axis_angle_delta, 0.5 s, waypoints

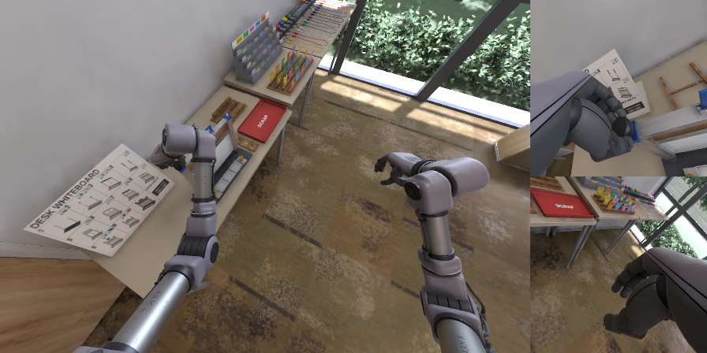R 501 -399 347, 0 0 -100, 100 0 0, 33, tips 15 23 124, 23 70 125, 5 71 125, -11 40 66, -27 37 59. L 566 328 320, 0 1 -100, -26 -96 -1, 26, tips 15 -24 124, 22 -65 125, 5 -66 125, -12 -43 56, -28 -40 50. Base. Head 0 63. Camera 223 0 885, 45 0 -89, 0 -100 0

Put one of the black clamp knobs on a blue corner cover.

right position: 0.0 0.0 0.0; gripper: 3.3; thumb: 0.0 -0.1 0.0; index: 0.0 0.0 0.0; middle: 0.0 0.0 0.0; ring: 0.0 0.0 0.0; little: 0.0 0.1 0.0
left position: -0.2 -0.2 -0.2; rotation: -0.01 0.01 -1.00 40.0; gripper: 1.2; thumb: 0.1 -1.0 -0.2; index: 0.0 0.3 -0.1; middle: 0.0 0.3 -0.1; ring: 0.0 0.3 0.7; little: 0.1 0.2 0.6
base: 0.0 0.0 0.0
